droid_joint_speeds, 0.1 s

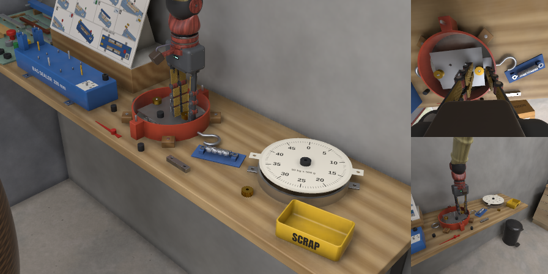R joints 13 36 31 73 0 40 1, 670 -144 54, -1 0 -100, -24 -97 0, 33. Torso joints 313. Camera -236 -845 723, 68 48 -55, 58 -82 0

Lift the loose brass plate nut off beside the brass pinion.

[-0.01, 0.00, -0.01, -0.01, -0.05, 0.02, 2.10, 0.87, 0.000]
